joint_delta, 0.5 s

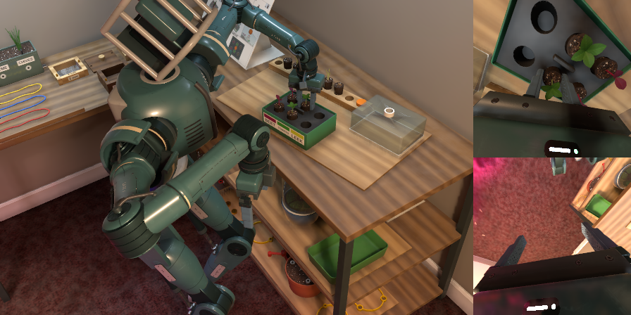R joints 126 60 -101 122 -64 98 -118, 344 -234 301, 0 0 -100, 0 100 0, 110. L joints 71 95 -85 120 -96 77 -73, 316 430 89, 0 0 -100, -99 14 0, 34. Torso joints 387. Base. Camera 617 -1012 1191, -27 69 -67, 95 31 -7

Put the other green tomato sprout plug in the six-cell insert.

L500500500500500499500510 B500500500
